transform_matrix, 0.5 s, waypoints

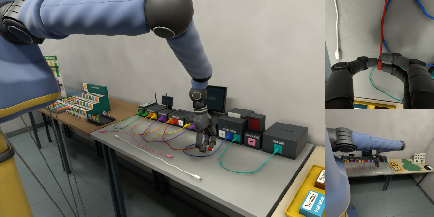R 475 -725 57, 0 -12 -99, 100 0 0, 4, tips 0 -15 158, 15 10 159, -15 13 160. Base. Camera -368 -1119 570, 77 56 -31, 57 -82 -9
matrix: 0.005 1.000 -0.001 0.475 0.993 -0.005 -0.118 -0.725 -0.118 0.000 -0.993 0.057; gripper: 0.004; thumb: 0.000 -0.015 0.158; index: 0.015 0.010 0.159; middle: -0.015 0.013 0.160
base: 0.000 0.000 0.000

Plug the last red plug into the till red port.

matrix: -0.560 0.826 0.062 0.529 0.820 0.563 -0.101 -0.637 -0.118 -0.006 -0.993 0.069; gripper: 0.000; thumb: 0.000 0.005 0.146; index: 0.015 -0.004 0.151; middle: -0.015 -0.004 0.151
base: 0.000 0.000 -0.001
